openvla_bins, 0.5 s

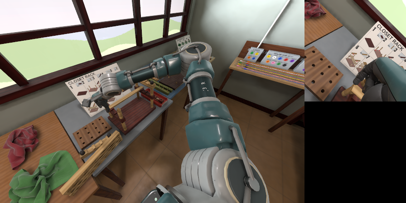R -264 37 561, -5 69 72, -85 -41 34, 26, tips 15 18 124, 15 75 126, 6 43 74, -10 40 66, -21 39 59. Base. Camera 668, 0 -71 -70

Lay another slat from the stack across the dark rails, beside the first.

113 214 99 128 128 128 67 128 128 128 128 128 128 128 128 128 128 128 128 128 128 128 128 128 128
